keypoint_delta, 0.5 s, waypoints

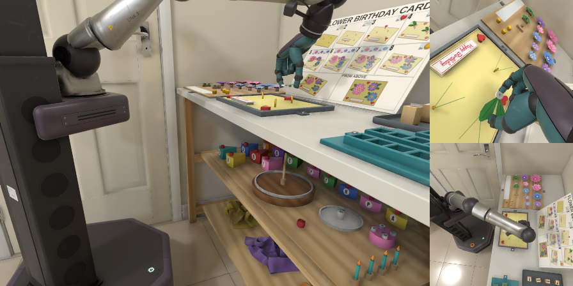R 211 57 727, 3 100 -4, -46 5 89, 28, tips 15 15 124, 15 73 125, 7 44 71, -9 41 63, -22 40 57. Base. Camera 901, 0 31 95, 100 0 0

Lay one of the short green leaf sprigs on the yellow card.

R516518470493500511506499484t501503499i500497499m500500500r500500500l500500500 B500500500
